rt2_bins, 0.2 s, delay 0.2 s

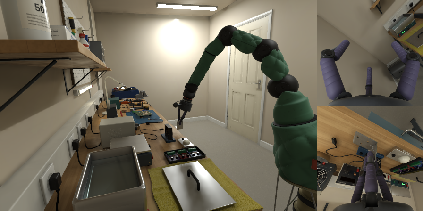R 33 -706 89, 23 -25 -94, -17 94 -30, 6. L 468 10 467, 61 -79 -7, -77 -56 -29, 102. Camera 975 -297 428, -84 -50 -21, -51 86 -4

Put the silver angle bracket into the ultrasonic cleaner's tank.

0 148 130 160 128 128 135 255 128 128 128 128 128 128 0
